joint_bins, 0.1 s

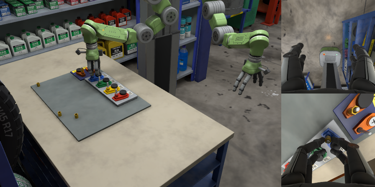R joints 96 -37 85 63 123 144 -122, 46 -542 77, 0 0 -100, -85 52 0, 13, tips 18 -14 147, 18 15 147, -18 13 146, -18 -14 146. L joints -15 38 3 72 118 150 -137, 601 57 76, 0 0 -100, 0 -100 0, 126, tips 18 74 147, 18 -74 147, -18 -74 147, -18 74 147. Torso joints 747. Base. Camera 1335 -1005 826, -72 42 -55, 51 86 -1

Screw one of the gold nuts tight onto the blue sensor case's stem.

126 135 119 133 122 135 166 0 128 131 127 128 123 126 128 123 126 128 133 126 128 128 128 128 128 128 128 255 128 128 128 128 128 128 128 128 128 128 128 128 128 128 128 128
